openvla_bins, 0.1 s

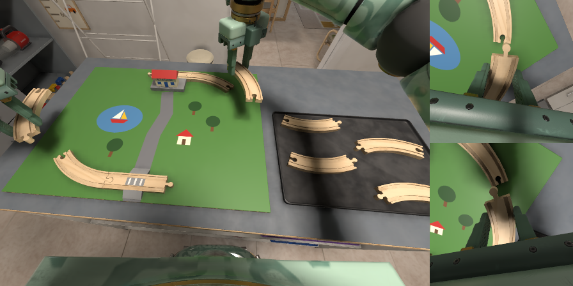R 67 -214 463, 0 53 85, 83 -47 29, 39. L -418 -40 356, 0 53 85, -83 47 -29, 39. Base. Camera 1217, 0 -53 -85

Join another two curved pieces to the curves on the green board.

129 130 132 128 128 128 67 128 130 132 128 128 128 68 128 128 128
